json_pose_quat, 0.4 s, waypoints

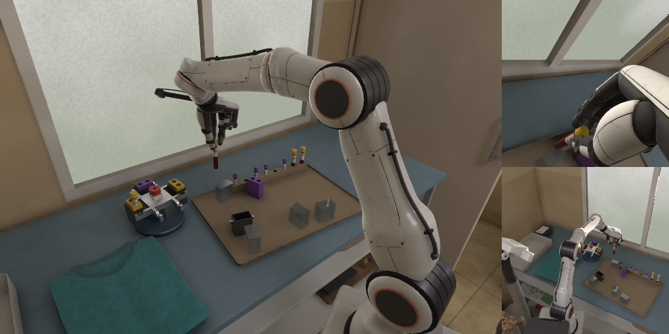R 685 -287 236, 1 -7 -100, 25 -97 7, 9, tips 22 51 177, 34 81 178, 9 82 178, -15 61 80, -31 60 72. Base. Camera 121 467 709, 42 -74 -52, -87 -50 1
{"arm": {"position": [0.685, -0.287, 0.236], "rotation": [0.034, 0.991, 0.126, 0.000], "gripper": 0.009, "thumb": [0.022, 0.051, 0.177], "index": [0.034, 0.081, 0.178], "middle": [0.009, 0.082, 0.178], "ring": [-0.015, 0.061, 0.080], "little": [-0.031, 0.060, 0.072]}, "base": [0.000, 0.000, 0.000]}

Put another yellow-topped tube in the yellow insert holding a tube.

{"arm": {"position": [0.754, -0.149, 0.253], "rotation": [0.030, 0.992, 0.121, 0.001], "gripper": 0.000, "thumb": [0.022, 0.063, 0.173], "index": [0.033, 0.075, 0.176], "middle": [0.008, 0.076, 0.176], "ring": [-0.015, 0.062, 0.079], "little": [-0.031, 0.059, 0.072]}}
